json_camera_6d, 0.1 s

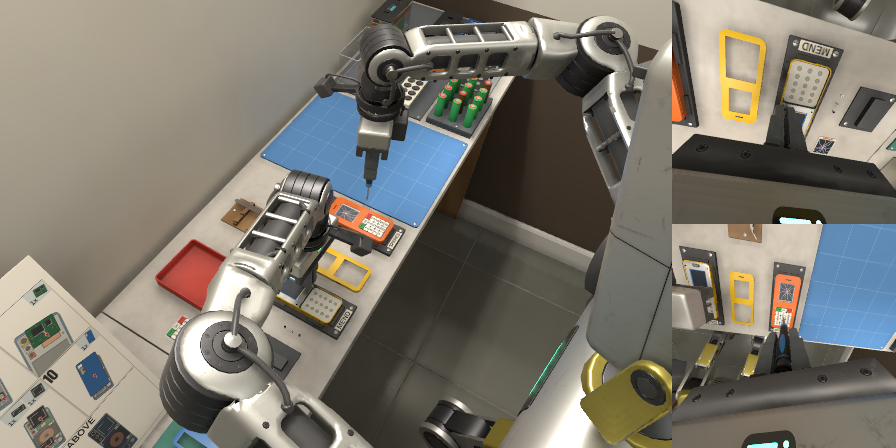R 58 -93 823, -3 61 79, 16 -78 61, 16. L -47 90 836, -3 61 79, -50 67 -54, 4. Base. Camera 759, 3 -61 -79
{"right": {"position": [0.058, -0.093, 0.823], "rotation": [-0.987, -0.145, 0.072, 0.158, -0.778, 0.607], "gripper": 0.016}, "left": {"position": [-0.047, 0.090, 0.836], "rotation": [0.863, 0.415, -0.287, -0.504, 0.673, -0.542], "gripper": 0.004}, "base": [0.000, 0.000, 0.000]}

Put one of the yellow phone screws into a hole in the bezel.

{"right": {"position": [0.058, -0.093, 0.822], "rotation": [-0.987, -0.145, 0.072, 0.158, -0.778, 0.608], "gripper": 0.000}, "left": {"position": [-0.047, 0.089, 0.837], "rotation": [0.863, 0.416, -0.286, -0.504, 0.675, -0.539], "gripper": 0.006}, "base": [0.000, 0.000, 0.000]}
